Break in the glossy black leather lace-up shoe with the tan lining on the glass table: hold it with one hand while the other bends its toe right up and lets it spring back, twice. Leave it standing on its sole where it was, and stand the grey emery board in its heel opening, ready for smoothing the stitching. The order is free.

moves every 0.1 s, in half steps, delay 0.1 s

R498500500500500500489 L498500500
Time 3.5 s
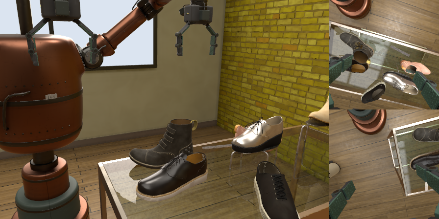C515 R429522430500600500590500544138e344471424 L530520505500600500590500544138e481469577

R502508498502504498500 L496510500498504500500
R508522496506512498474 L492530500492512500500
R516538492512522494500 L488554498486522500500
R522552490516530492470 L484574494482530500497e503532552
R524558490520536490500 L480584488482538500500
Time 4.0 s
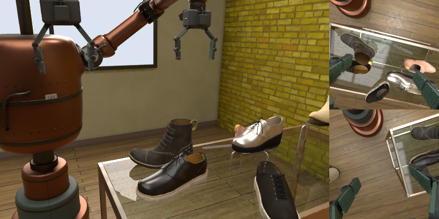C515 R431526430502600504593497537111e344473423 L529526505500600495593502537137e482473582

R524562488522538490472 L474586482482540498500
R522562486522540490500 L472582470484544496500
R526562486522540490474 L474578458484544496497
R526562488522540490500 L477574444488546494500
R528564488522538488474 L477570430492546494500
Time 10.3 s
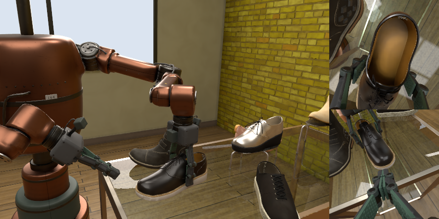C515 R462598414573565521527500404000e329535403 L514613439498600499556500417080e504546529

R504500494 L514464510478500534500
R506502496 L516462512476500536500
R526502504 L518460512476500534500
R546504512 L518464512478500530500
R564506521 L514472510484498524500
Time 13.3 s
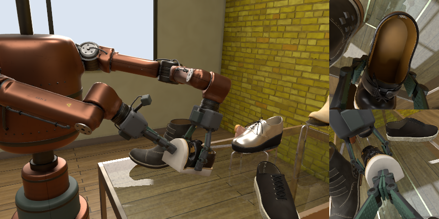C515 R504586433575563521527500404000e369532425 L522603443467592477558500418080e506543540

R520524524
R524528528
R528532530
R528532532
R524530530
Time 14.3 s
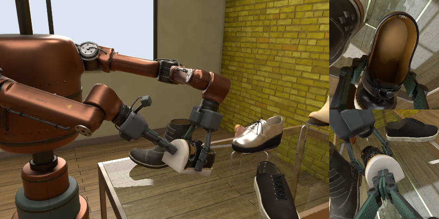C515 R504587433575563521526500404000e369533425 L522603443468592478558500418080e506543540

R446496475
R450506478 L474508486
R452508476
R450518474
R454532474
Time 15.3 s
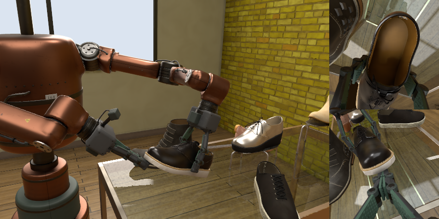C515 R484593420574564521527500404000e348535410 L519603441465591476556500417080e506544539

hold
hold
hold
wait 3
R496498500
hold
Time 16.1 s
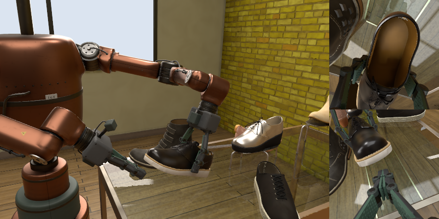C515 R481601419574564521528500404000e347540410 L519603442465591476556500417080e506544540

hold
hold
hold
R506472504
R516444512
R538418526
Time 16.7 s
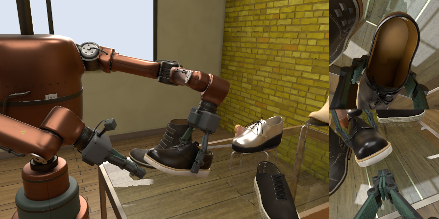C515 R481600419574564521528500404000e347539410 L519604442465591476556500417080e506544540

R556416541
R577434555 L500496502
R593456567
R601492573
R599520573
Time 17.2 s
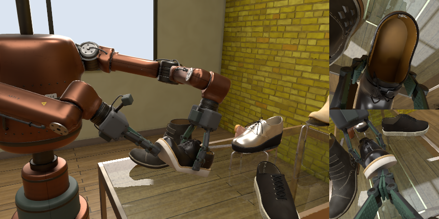C515 R494584426574564521527500404000e357529415 L520602442465591476556500417080e506543540

R583542565
R563550553
R540542536 L486504494
hold
L476498488
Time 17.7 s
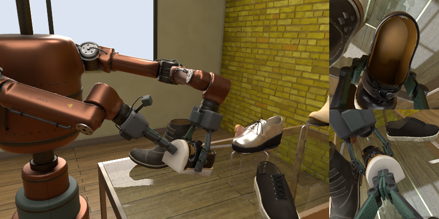C515 R505587433574563521527500404000e370534426 L522603443467592477557500418080e506543540

R520526526
hold
R514522522
R490502506
R462484486
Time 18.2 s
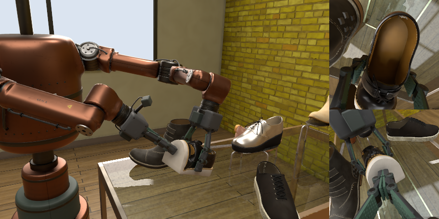C515 R505587433575563521527500404000e369534426 L522603443468592478557500418080e506543540

R444480471
R438490469e446474453 L478498488
R444502471
R446510469 L480504488
R450520472
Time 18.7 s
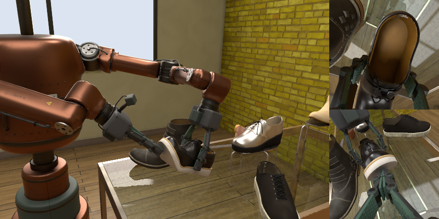C515 R493585426574564521527500404000e359529416 L521602443466591477556500417080e506543540

R452534472
R456544474 L488506494
R456550476 L494506500
R448554473
R432554473 L500500502
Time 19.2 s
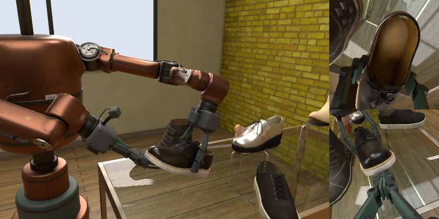C515 R483593420574564521528500404000e349533411 L519603442465591476556500417080e506544539

R412536469
R398506471500500500530 L498496498500500500500
R394472469 L494502498504500494500
R400450473500500502540 L490508496508500488500
R416436477500498502540 L484516492514500478500
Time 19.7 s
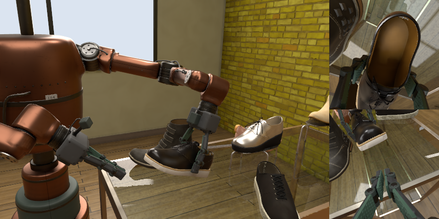C515 R464597413574564521527500404010e332535404 L519604442466591478556500417080e506544539

R432432481500498502540 L480522488518500470500
R448440487502498500540 L480530488522500466500
R462452490502500500538 L480530490524500464500
R476472496 L486526492520500468500
L488520492516500474500
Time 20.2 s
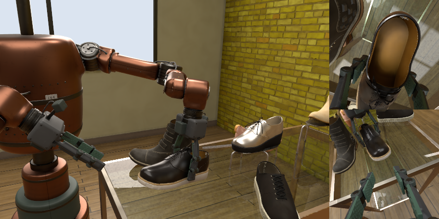C515 R451584410574564521527500404054e318526400 L515610439488599493556500417080e505544533

L494516496510500482500
L494512498508500488527
hold
hold
hold
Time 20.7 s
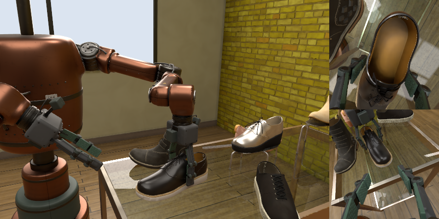C515 R451583410574564521527500404069e316525399 L514613438500600500556500417085e504546528

L500502502
hold
hold
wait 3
L500502502
R500498500
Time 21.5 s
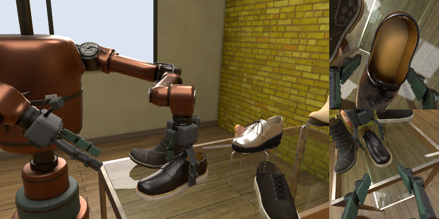C515 R451584410574564521527500404069e316525399 L514613438500600500556500417107e504546528

hold
hold
hold
R500500502 L500474500
L500446500
L500408500
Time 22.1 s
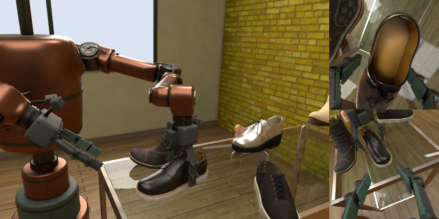C515 R451583410574564521527500404069e316525399 L514613439500600500556500417107e504546528

L500386500502502498500
L498370500504504492500e506436488
L500364500506506488500
L500362500508508484500e502416478
L502364504508510484500e500402482
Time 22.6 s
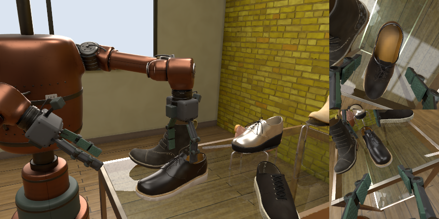C515 R451583410574564521527500404069e317525399 L514590439504600501554499416107e505535527

L508368518508510482500e500390496
Re502498500 L516376536508508482492e500392518
L529406568508508482500e504418550
L543440596508508484482e507444582
L553476617510510484500e509468604
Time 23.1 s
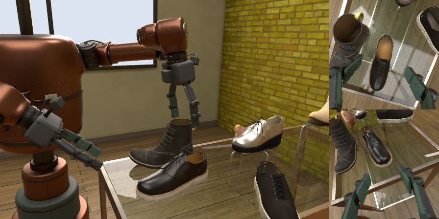C515 R451583410574564521527500404069e317525399 L516563443517598506549497413100e505514528

L557498627510508484484e505474614
L555506627510508484500
L555508627508508482480
L555508625508510482500
L557508627508510482483
